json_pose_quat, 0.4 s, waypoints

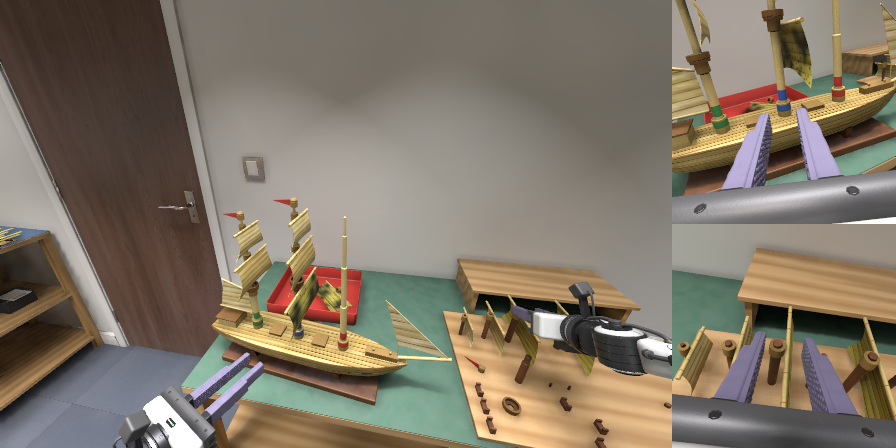R 596 -586 146, 82 -28 -50, -33 -95 0, 42. L 546 106 146, 75 -66 -9, -66 -75 0, 30. Base. Camera 162 -14 624, 91 -14 -40, -15 -99 0
{"right": {"position": [0.596, -0.586, 0.146], "rotation": [0.082, 0.854, -0.144, 0.493], "gripper": 0.042}, "left": {"position": [0.546, 0.106, 0.146], "rotation": [0.237, 0.690, -0.261, 0.632], "gripper": 0.030}, "base": [0.000, 0.000, 0.000]}

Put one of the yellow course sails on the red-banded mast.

{"right": {"position": [0.622, -0.592, 0.121], "rotation": [0.082, 0.854, -0.144, 0.492]}}
